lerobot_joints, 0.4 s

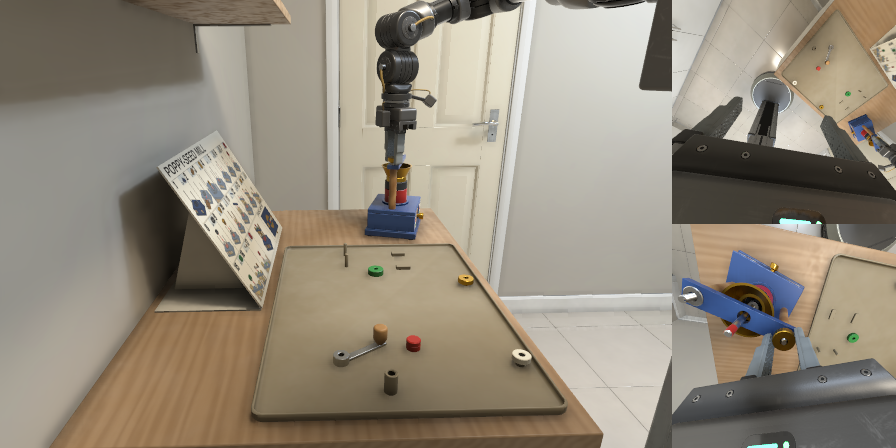R joints 77 106 -98 107 -69 -3 96, 213 -657 1062, 0 0 -100, 11 99 0, 29. L joints 154 -13 -132 87 -26 64 -156, 455 -49 1432, 0 0 -100, 0 -100 0, 110. Torso joints 935. Base. Camera 876 193 1275, -48 -81 -34, -86 51 -1
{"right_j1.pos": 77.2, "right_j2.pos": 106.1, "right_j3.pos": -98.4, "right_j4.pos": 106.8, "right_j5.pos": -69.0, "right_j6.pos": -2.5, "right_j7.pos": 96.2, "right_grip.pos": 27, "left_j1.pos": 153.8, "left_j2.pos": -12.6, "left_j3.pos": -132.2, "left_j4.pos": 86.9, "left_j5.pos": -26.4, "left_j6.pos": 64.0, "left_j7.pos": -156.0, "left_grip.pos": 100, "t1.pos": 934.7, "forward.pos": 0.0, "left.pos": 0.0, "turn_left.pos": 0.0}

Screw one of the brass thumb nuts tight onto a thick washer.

{"right_j1.pos": 78.7, "right_j2.pos": 106.1, "right_j3.pos": -99.4, "right_j4.pos": 106.5, "right_j5.pos": -69.6, "right_j6.pos": -2.6, "right_j7.pos": 125.7, "right_grip.pos": 16, "left_j1.pos": 153.8, "left_j2.pos": -12.7, "left_j3.pos": -132.2, "left_j4.pos": 86.9, "left_j5.pos": -26.4, "left_j6.pos": 63.9, "left_j7.pos": -156.0, "left_grip.pos": 100, "t1.pos": 934.8, "forward.pos": -0.2, "left.pos": 0.0, "turn_left.pos": 0.0}
